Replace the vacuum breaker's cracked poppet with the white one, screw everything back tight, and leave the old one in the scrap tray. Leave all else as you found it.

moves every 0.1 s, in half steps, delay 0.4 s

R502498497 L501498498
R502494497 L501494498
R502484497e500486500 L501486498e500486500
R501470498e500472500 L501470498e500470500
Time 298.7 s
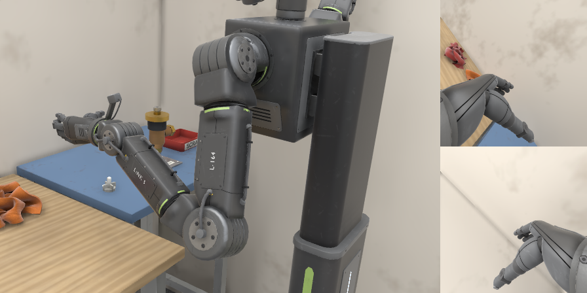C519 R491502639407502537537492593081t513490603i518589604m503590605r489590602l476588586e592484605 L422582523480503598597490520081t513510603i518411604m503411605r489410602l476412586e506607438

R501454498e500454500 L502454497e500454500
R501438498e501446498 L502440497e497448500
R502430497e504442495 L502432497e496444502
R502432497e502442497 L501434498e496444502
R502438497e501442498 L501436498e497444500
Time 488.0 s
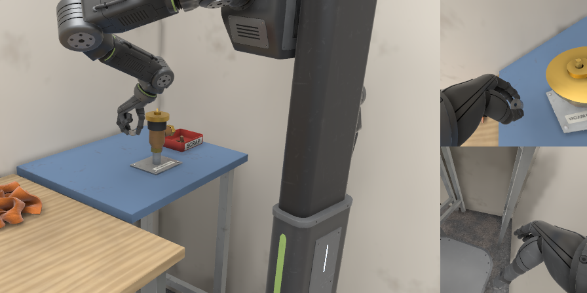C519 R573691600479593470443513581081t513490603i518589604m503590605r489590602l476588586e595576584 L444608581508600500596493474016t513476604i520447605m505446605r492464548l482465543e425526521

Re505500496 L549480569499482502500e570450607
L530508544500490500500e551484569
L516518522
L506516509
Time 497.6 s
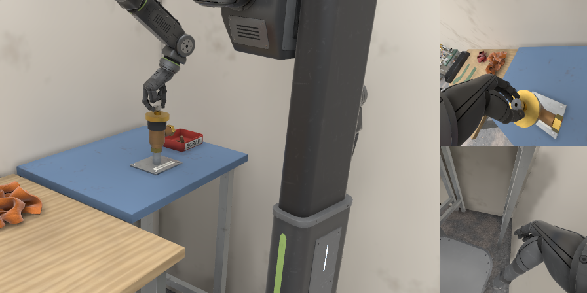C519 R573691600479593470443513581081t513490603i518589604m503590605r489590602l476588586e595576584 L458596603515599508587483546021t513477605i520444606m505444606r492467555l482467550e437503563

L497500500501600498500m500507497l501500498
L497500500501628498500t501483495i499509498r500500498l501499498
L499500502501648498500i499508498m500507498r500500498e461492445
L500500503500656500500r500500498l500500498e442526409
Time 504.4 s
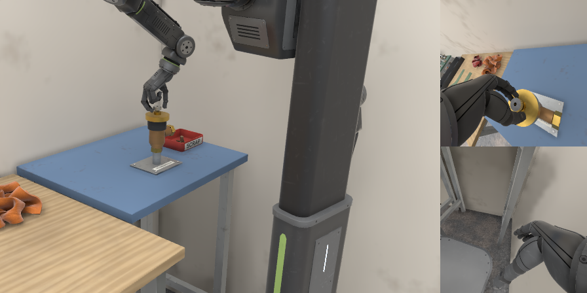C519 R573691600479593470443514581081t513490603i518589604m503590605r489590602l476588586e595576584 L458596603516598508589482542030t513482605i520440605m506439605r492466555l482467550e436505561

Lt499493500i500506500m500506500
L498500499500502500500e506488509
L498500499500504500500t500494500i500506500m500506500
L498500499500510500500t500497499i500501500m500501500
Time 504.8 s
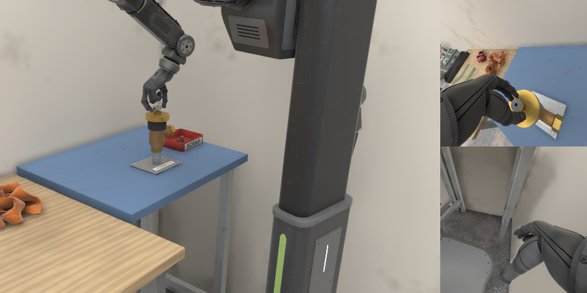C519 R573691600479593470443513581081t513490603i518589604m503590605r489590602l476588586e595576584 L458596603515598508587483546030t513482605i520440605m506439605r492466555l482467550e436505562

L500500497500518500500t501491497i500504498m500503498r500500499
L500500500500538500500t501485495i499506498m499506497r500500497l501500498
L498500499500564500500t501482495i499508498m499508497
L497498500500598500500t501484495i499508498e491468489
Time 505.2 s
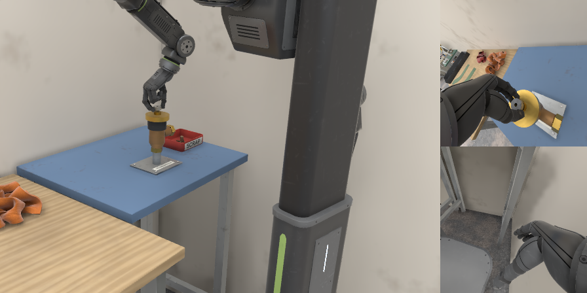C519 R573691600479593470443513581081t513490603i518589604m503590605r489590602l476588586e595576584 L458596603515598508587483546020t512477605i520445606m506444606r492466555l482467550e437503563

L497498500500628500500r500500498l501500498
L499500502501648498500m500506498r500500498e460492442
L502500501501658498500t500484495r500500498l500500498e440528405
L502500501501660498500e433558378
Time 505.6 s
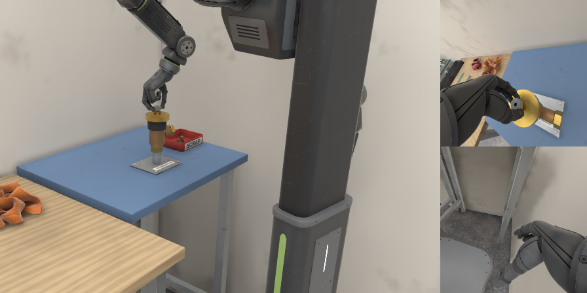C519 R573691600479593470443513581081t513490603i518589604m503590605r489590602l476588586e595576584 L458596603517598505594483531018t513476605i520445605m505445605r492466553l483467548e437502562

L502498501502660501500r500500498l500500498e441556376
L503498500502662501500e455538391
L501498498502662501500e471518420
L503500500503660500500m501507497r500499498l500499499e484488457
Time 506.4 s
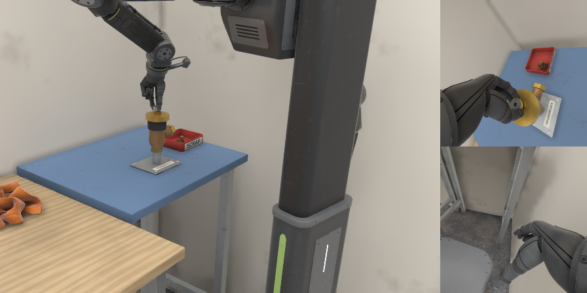C519 R573691600479593470443513581081t513490603i518589604m503590605r489590602l476588586e595576584 L458596603505598481530481406017t513475605i520445605m504445605r492466549l482467545e424507539

L500498500504608498500r499499499l500499499
L500498497502626497500
L501498496501646496500
L501498496501658496500
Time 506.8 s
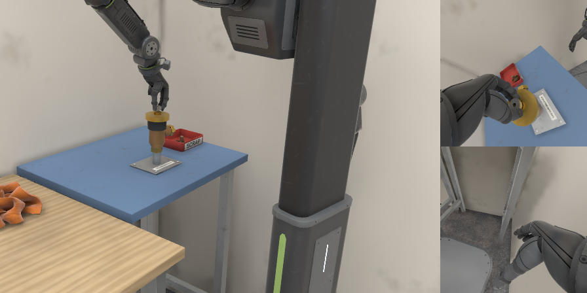C519 R573691600479593470443514581081t513490603i518589604m503590605r489590602l476588586e595576584 L458596603491598482455480413017t512475604i520446605m505444605r492465548l482466544e425499541

L501498496501662496500e530538561
L501498496500662497500e537512579
L501498496500662497500e541492584
L499498494500664500500e546472590
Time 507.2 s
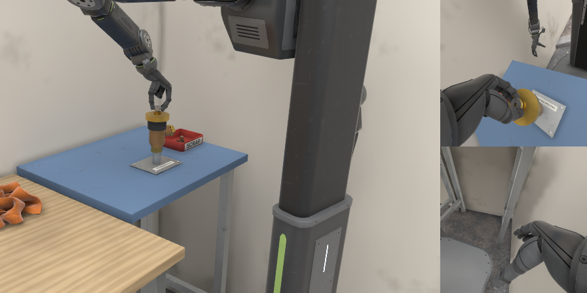C519 R573691600479593470443513581081t513490603i518589604m503590605r489590602l476588586e595576584 L458596603483598491413481455017t513475605i520446605m505445605r491465547l482465543e425509540

L499498494500664500500e548456587
L496498495500664500500e549454579
L496498495499664502500
L495498496499664502500e537464551
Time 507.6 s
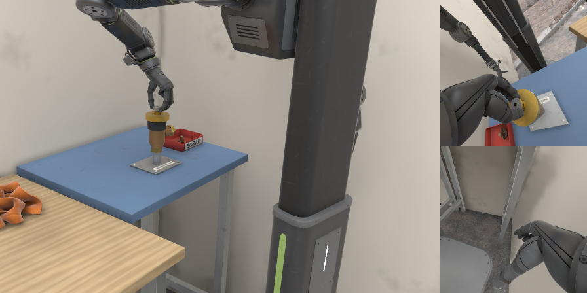C519 R573691600479593470443514581081t513490603i518589604m503590605r489590602l476588586e595576584 L458596603484598506409483537017t513475605i520446605m505445605r491465547l482465543e430513549

L495498496499638502500t498485495i498508497m500505498r500499500
L497498498499592502500
hold
hold
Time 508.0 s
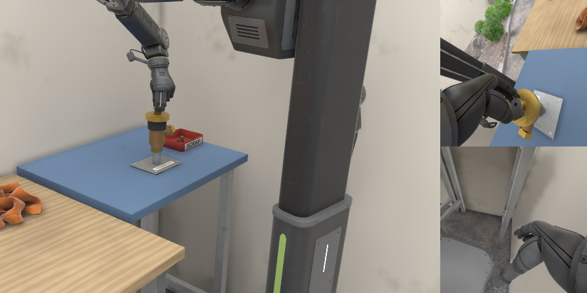C519 R573691600479593470443514581081t513490603i518589604m503590605r489590602l476588586e595576584 L458596603495598517469483593017t514476605i520446605m505446605r491465547l482465543e436508561

hold
hold
hold
L500498497502498501500t499492498i499504499m500503499
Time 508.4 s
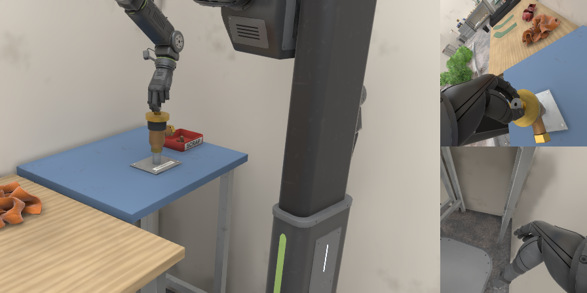C519 R573691600479593470443514581081t513490603i518589604m503590605r489590602l476588586e595576584 L458596603505599516526483595017t514475605i520446605m505446605r491464547l482465543e439505565

L500498497502492501500t501500500i500500501m500501500
L500498497502474501500t500501500i500499500m500499500
L501498496502448501500t500501500i500499500m500498500
L502498497500410500500t500502499i500498499m500498499e487514483
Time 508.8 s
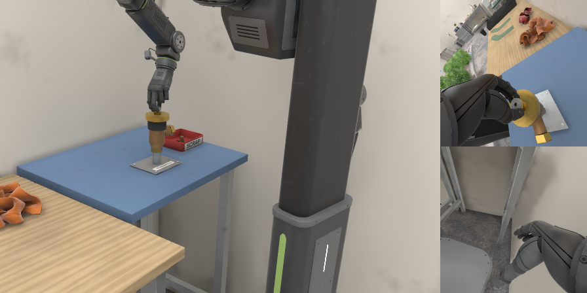C519 R573691600479593470443514581081t513490603i518589604m503590605r489590602l476588586e595576584 L458596603505599516529483594017t514475605i520446605m505446605r491464547l482465543e440504566

L502500497500376500500t500502500i500497500m500497500
L503500500500352500500t500504500i500497500m500497500e472518463
L503500500500342500500r500500501l500500501
L502498501500338500500t499502500r500502503l500501503e460506442
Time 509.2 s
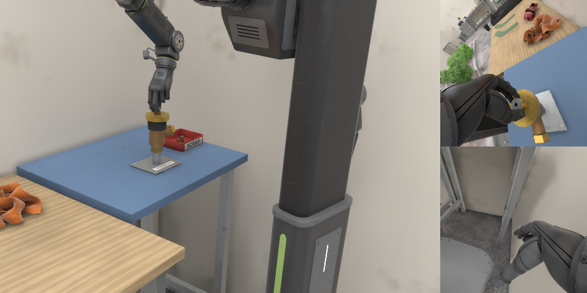C519 R573691600479593470443513581081t513490603i518589604m503590605r489590602l476588586e595576584 L458596603503599517519483597021t514478605i520444605m505444605r491464547l482465543e439505565

L500500500501336498500m500499500r500503504
L499500502501334498500r500500504l501501504e459490434
L499500502501334498500r500500503l500500503
L499498502501334498500e463480429
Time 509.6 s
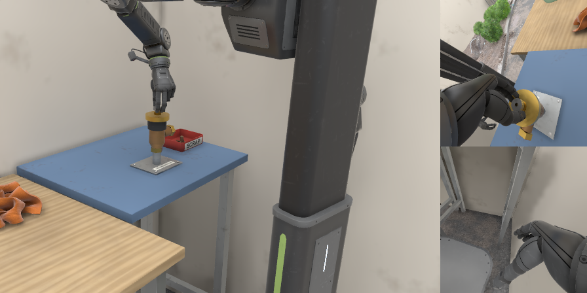C519 R573691600479593470443513581081t513490603i518589604m503590605r489590602l476588586e595576584 L458596603491598515452482586028t514481605i520441605m505441605r491464547l482465543e435508560

L499498502501338498500r500500502l500500501e466490424
L499498502503352500500l500500501e474486440
L499498502504368498500r500500502
L502498501504380498500e492468480
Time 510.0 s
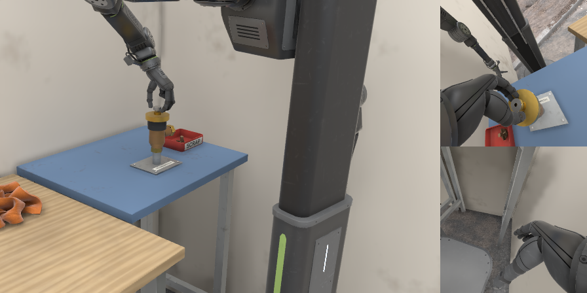C519 R573691600479593470443513581081t513490603i518589604m503590605r489590602l476588586e595576584 L458596603482598503403482517029t513482605i520440605m505440605r492465552l482467547e429507550

L504498501502386497500l501500501e488504462
L503498500502386497500r500501501e485550442
L499498502504378498500
L492498501504362501500l500501501
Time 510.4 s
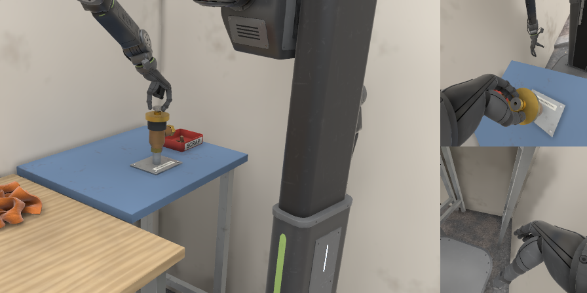C519 R573691600479593470443513581081t513490603i518589604m503590605r489590602l476588586e595576584 L458596603484598488422480441029t513482605i520440605m505440605r492465554l481467549e425504541

L489498502503348502500
L490496503503338502500e513570502
L492498501503334502500e520548537
L494498501503334502500e524506576
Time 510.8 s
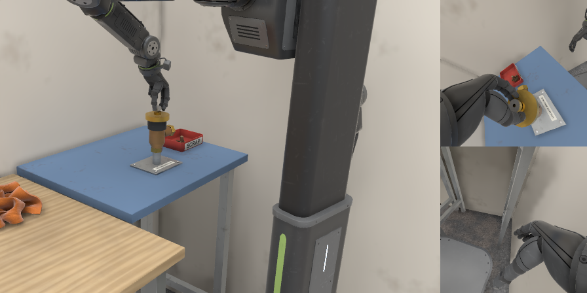C519 R573691600479593470443513581081t513490603i518589604m503590605r489590602l476588586e595576584 L459596603494598481469480407029t513482605i520440605m505440605r492466556l482467550e423508535

L496498499502334504500e530468608
L495498496501334506500e540432630
L495498494498334506500e552416636
L493498493498334506500e559422624
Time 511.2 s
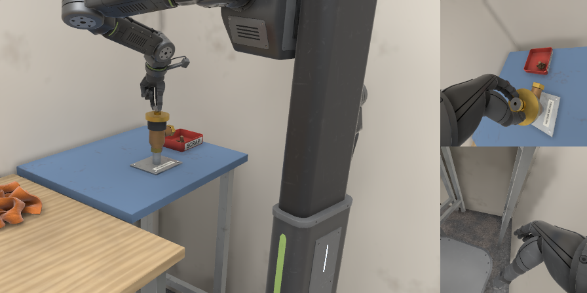C519 R573691600479593470443513581081t513490603i518589604m503590605r489590602l476588586e596576584 L458596603510598483547480414029t513482605i520440605m505440605r492467556l482467551e425520532

L495498494496348505500e560430605
L496496495498392503500e544452569
L498496496498438503500
hold
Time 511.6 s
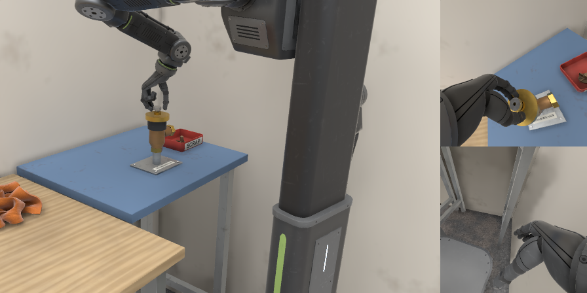C519 R573691600479593470443513581081t513490603i518589604m503590605r489590602l476588586e595576584 L459596603519598497596481481029t513482605i520440605m505440605r492467556l482468551e429513549

hold
hold
hold
L497500498t499495500i500504500m500504500
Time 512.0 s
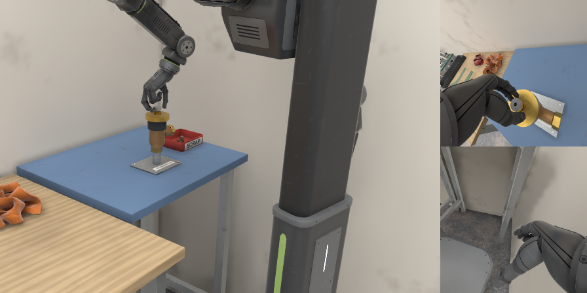C519 R573691600479593470443514581081t513490603i518589604m503590605r489590602l476588586e595576584 L458596603516598508588482544029t513482605i520440605m505440605r492467556l482468551e436505562

L497500498500502500500t499494500i500505500m500505500
Li500505500m500505500
L497500498501504498500t500495500i500505500m500505500
L497500498501510498500t500500499i500505500m500505500
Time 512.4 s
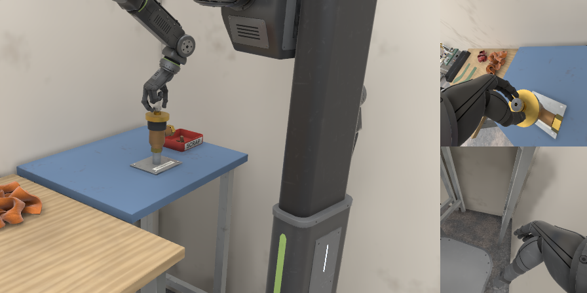C519 R573691600479593470443513581081t513490603i518589604m503590605r489590602l476588586e595576584 L458596603515599508586483547029t513482605i520441605m505440605r492467556l482468551e437504563

L498500499500518500500t501493498i499502499m500502499l500500499
L498500499500538500500t501487496i499504498m500503498r500500498l501500498
L500500500500564500500t501481495i499505498m500505498
L499500502500598500500t501483495i499506498m500505498r500500497l501499498e491468489
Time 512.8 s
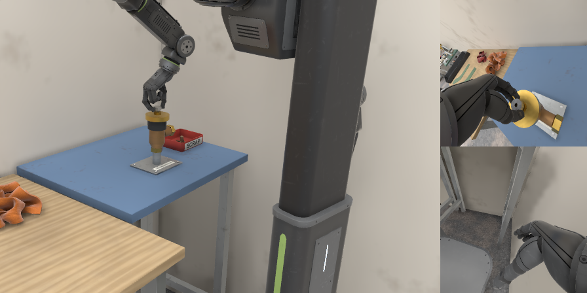C519 R573691600479593470443513581081t513490603i518589604m503590605r489590602l476588586e595576584 L458596603515598508587483546020t512478605i520446606m505445606r492467556l482468551e437504562

L499500502500628500500l501500498
L500500500501648498500i499507498m499506497r500500498e462490443
L500500500501658498500t500485495r500500498l500500498e441528404
L500500500501662498500r500500498l500500498e434558376
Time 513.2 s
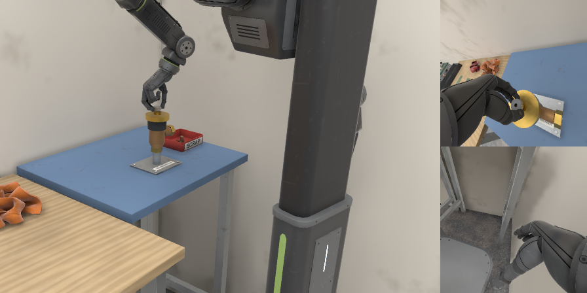C519 R573691600479593470443513581081t513490603i518589604m503590605r489590602l476588586e595576584 L458596603517598504595483526018t513476604i520446605m506445605r492467554l482467549e436503562

L500498500502662501500e443554377
L500498497502662501500r500500498l500500498e458538394
L500498497503662500500e471516417
L500500497503658500500e483496451
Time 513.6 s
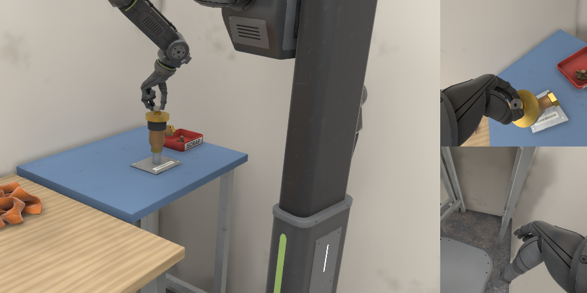C519 R573691600479593470443513581081t513490603i518589604m503590605r489590602l476588586e595576584 L458596603516598491586481453017t513476604i520446605m505445604r492467551l482467546e432501555

L502500497504654498500t499487496r500499498l500499499e496464495
L500500497505640496500e511444530
L497498500505624496500e507472525
L496498502504612498500e499526494
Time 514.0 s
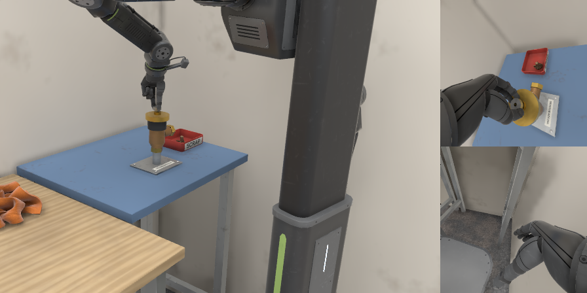C519 R573691600479593470443513581081t513490603i518589604m503590605r489590602l476588586e595576584 L458596603503598480520480404017t514475604i520446605m504445605r492467549l482467544e424507539

L497498500504618498500e498572482
L500498497502634497500t499487496m501507498r500499499l500499499
L501498496501650496500
L501498496499658494500
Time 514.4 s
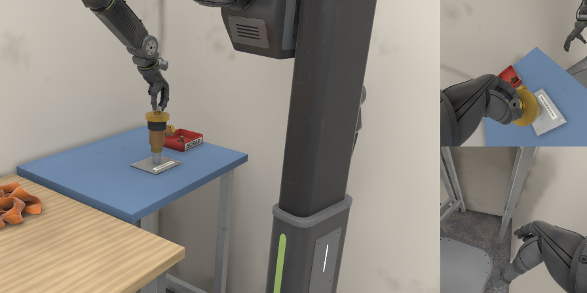C519 R573691600479593470443514581081t513490603i518589604m503590605r489590602l476588586e595576584 L458596603490598483449481416017t513475604i520446605m504444604r492466548l482466543e424501539

L501500496499662494500e531524567
L499500494498662496500t498487497r499499500e538506581
L499498494500662497500e542482592
L499498494498662499500e547462596
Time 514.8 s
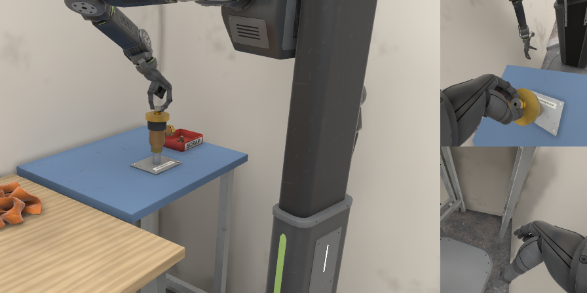C519 R573691600479593470443513581081t513490603i518589604m503590605r489590602l476588586e595576584 L458596603481598494407481469018t513475604i520445605m505445605r492465547l482465543e425512538

L498498496498662499500e551448593
L497498498497664500500t500485495m500506498r500499500e552444585
L495498496497664500500e547452568
L495498496499662502500
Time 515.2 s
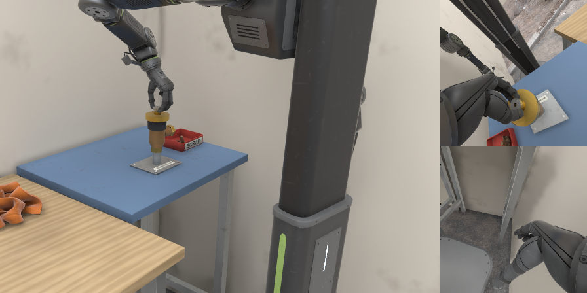C519 R573691600479593470443513581081t513490603i518589604m503590605r489590602l476588586e595576584 L458596603485598510416482551018t512476605i520446605m505445605r491464547l482465543e430514549

L495498496499628502500e527470534
L498498496499580502500
L498498496499538502500
Lt499489497i499505499m500504499
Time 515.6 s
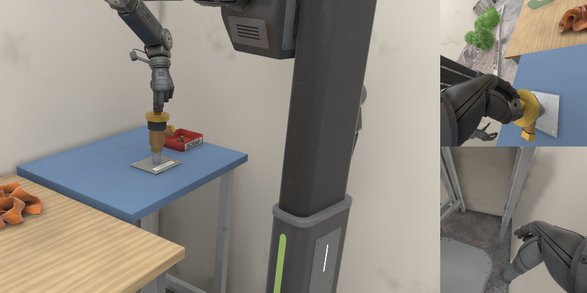C519 R573691600479593470443513581081t513490603i518589604m503590605r489590602l476588586e595576584 L458596603498598518484482597017t512476605i520446605m505445605r491464547l482465542e437507562

Lt499490497
Lt499488496i499506498m500505498
Lt500488496m500505498
L500500497500498500500t500494498i500502499m500502499
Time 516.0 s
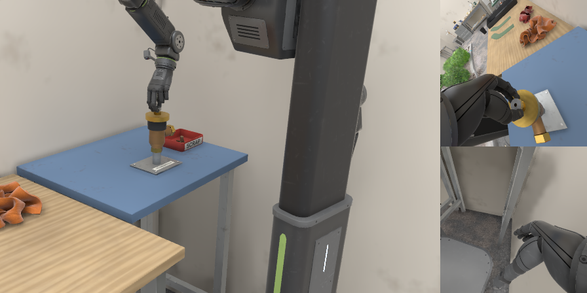C519 R573691600479593470443513581081t513490603i518589604m503590605r489590602l476588586e595576584 L458596603505598517528482594018t512476605i520446605m505445605r491464547l482465542e440503566

L500498497500496500500t500500501i500499500m500499500
L500498497500480500500t500501500i500498500m500498500
L501498496500458500500t500501500i500498500m500498500
L502500497500420500500t500502499i500497500m500498500
L502500497500384500500t500503499i500496500m500496500e480522476
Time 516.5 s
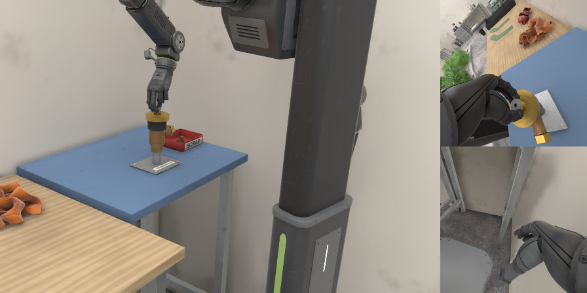C519 R573691600479593470443514581081t513490603i518589604m503590605r489590602l476588586e595576584 L458596603505598516529483594018t512477604i520447605m505446605r491464547l482465542e440503566

L503500500500358500500t500503500i500496500r500502502l500501503
L503500500500344500500r500501502e469514461
L502500501500338500500r500502505l501501505
L502500501500336500500t501500500l501501502e460500442
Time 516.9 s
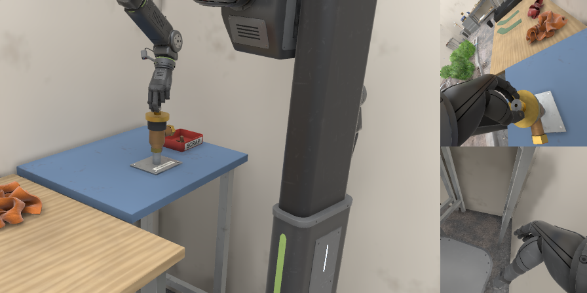C519 R573691600479593470443513581081t513490603i518589604m503590605r489590602l476588586e595576584 L458596603502599517512483598023t512479605i520444605m505443605r491464547l482465542e439504565

L502500501501336498500r500500502l500500501
L500498503501336498500r500500502l500500501
L499498502501334498500l500500502e458496418
L498498503501334498500e462496419
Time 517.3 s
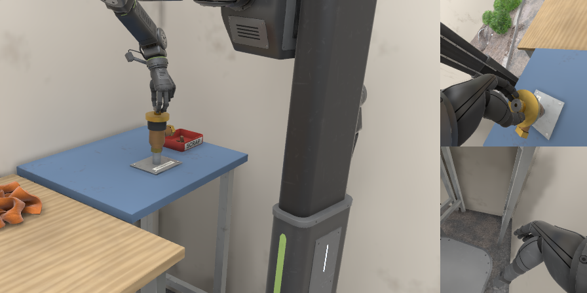C519 R573691600479593470443513581081t513490603i518589604m503590605r489590602l476588586e595576584 L458596603489598514439482578030t512482605i520440605m505440605r491465550l482466546e435507559

L499498502502344497500r500500502e467498422
L499498502504358498500l500500501e480482449
L502498501504372498500e486480465
L504498501502380497500r500500501e487510456
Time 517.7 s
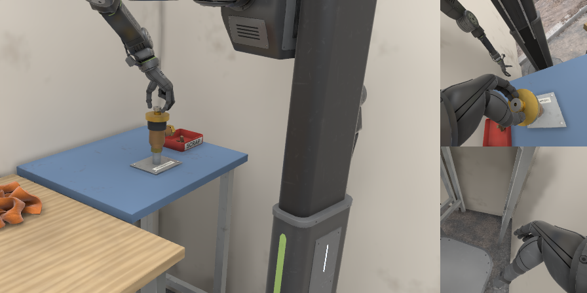C519 R573691600479593470443513581081t513490603i518589604m503590605r489590602l476588586e595576584 L458596603481598500402481503030t513482604i520440605m505440605r491466553l482467548e428506549

L502498501502380497500l501500501e488554442
L499498502504374498500
L492498501504360501500
L490496503503346502500
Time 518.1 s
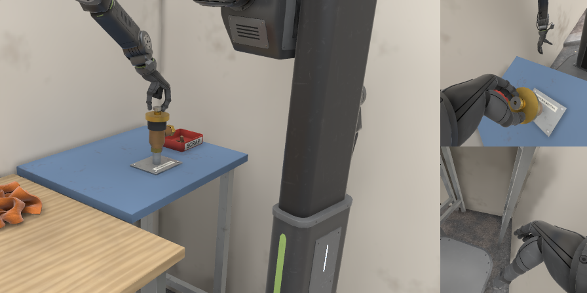C519 R573691600479593470443513581081t513490603i518589604m503590605r489590602l476588586e595576584 L457597603486598487429480432030t513482604i520440605m505440605r492466555l482467549e425504540

L490496503503338502500e515568503
L492498501503334502500e520546537
L493498500503334502500e522504575
L497500498502334504500e529468610
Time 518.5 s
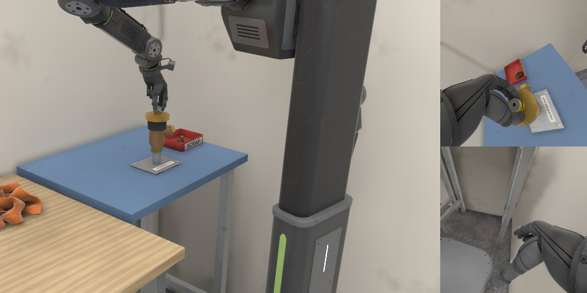C519 R573691600479593470443513581081t513490603i518589604m503590605r489590602l476588586e595576584 L459597602498598480485480403030t513482604i520440605m505440605r492466556l482467550e423513531

L497500498499334504500e538426636
L496498495498334506500e550410642
L495496494496334505500e562406636
L493496493496348505500e563416612
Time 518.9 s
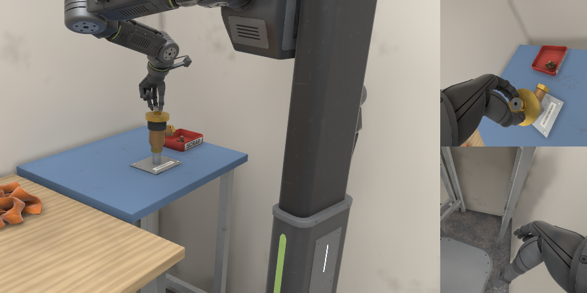C519 R573691600479593470443513581081t513490603i518589604m503590605r489590602l476588586e595576584 L458596603513598486564480426030t513482604i520440605m505440605r492466556l482467550e425522534

L495496494496390505500e547440576
hold
hold
L498498496
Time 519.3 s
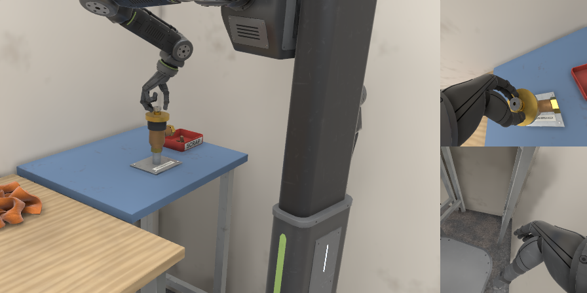C519 R573691600479593470443513581081t513490603i518589604m503590605r489590602l476588586e595576584 L459597603520598501598480501030t513482604i520440605m505440605r492466556l482467550e431511554

hold
hold
Lt500496500i500503500m500503500
L498500499500502500500t500495500i500504500m500504500
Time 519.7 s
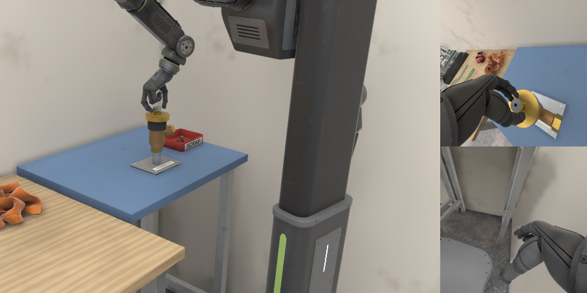C519 R573691600479593470443513581081t513490603i518589604m503590605r489590602l476588586e595576584 L458596603516598508587482546030t513482604i520440605m505440605r492466556l482467550e437503563

Li500504500m500504500
L498500499502504501500t500496500i500504500m500504500
L498500499502508501500t500501500i500504500m500504500
L498500499500518500500i500504500m500504500
